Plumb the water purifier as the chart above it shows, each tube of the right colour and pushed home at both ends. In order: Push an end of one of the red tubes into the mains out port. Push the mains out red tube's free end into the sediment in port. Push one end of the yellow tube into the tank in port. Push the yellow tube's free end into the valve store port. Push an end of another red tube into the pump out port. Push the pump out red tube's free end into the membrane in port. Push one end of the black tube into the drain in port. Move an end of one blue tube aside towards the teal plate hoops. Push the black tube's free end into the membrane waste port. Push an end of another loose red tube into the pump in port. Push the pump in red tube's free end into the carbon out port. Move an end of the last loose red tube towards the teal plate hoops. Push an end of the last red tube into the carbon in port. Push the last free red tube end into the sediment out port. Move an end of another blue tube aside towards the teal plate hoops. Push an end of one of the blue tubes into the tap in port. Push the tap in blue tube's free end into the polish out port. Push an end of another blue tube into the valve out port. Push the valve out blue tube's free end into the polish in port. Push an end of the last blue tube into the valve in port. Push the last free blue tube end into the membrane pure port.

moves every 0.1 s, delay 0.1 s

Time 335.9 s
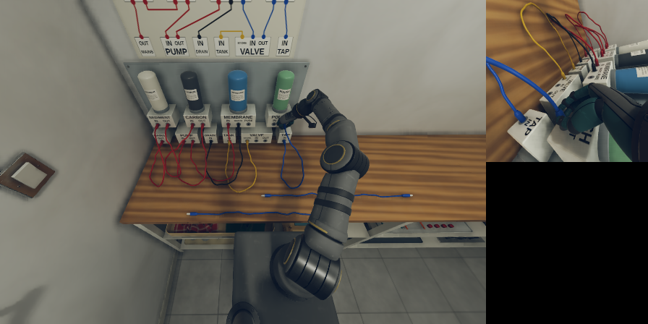C552 R555632412517588544402517504008t513530603i521551606m506550605e567581316 E500552

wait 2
R501500502t501512496i498492497m499493497
R500500500t501500500i500499500m500499500
R500501496502499500500t500499500i500501500m500501500
R501502491504498500500t500499500i500502500m500502500
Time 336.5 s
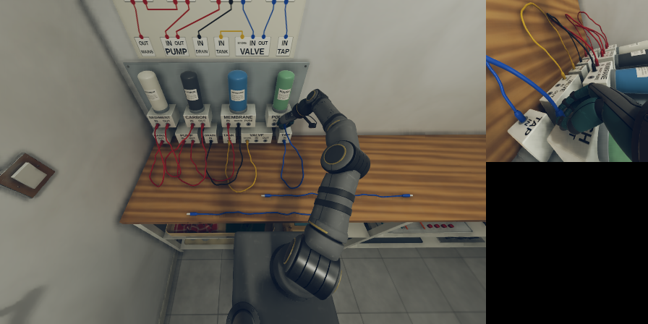C552 R554632412517588544402517504010t513528604i521552606m506550605e568580315 E500552

R502503487505497500500t500499500i500502500m500503500
R502503485505496500500t500498500i500503500m500503500
R501503486505496500500t500495500i500504500m500505500
R501503487504497500500i499503499m500503499
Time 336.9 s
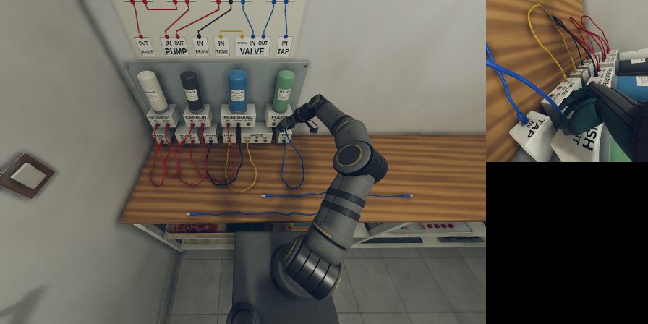C552 R555633407515585550402517501015t513526604i521554606m506554605e572575310 E500552

Rm500502500
R500500496501499500500
hold
R500500500t500500501
